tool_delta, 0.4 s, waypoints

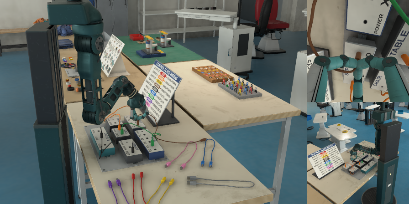R -85 840 1825, 5 99 15, -100 5 2, 0, tips 0 -9 137, 4 2 136, -8 5 136. Base. Camera 1744, 0 37 93, 100 0 0

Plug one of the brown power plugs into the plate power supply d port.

R502501509494518500502t500514489i485491485m517490485
